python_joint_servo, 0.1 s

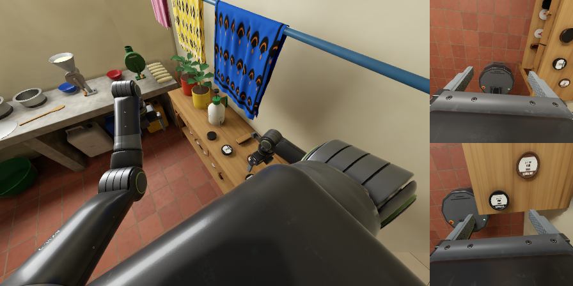R joints -18 41 117 40 -93 13, 284 -411 194, 0 0 -100, 0 -100 0, 110. L joints 56 -17 61 -4 -115 24, 608 -16 368, 0 0 -100, 0 -100 0, 110. Torso joints 857. Camera 117 -42 858, 49 -31 -82, -53 -85 0
right.servo_j([-0.320, 0.719, 2.049, 0.690, -1.624, 0.230])
right.gripper.move(0.110)
left.servo_j([0.983, -0.288, 1.065, -0.070, -2.002, 0.413])
left.gripper.move(0.110)
torso.move(0.857)

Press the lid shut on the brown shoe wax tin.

right.servo_j([-0.320, 0.721, 2.047, 0.693, -1.623, 0.230])
left.servo_j([0.983, -0.289, 1.064, -0.070, -2.003, 0.414])
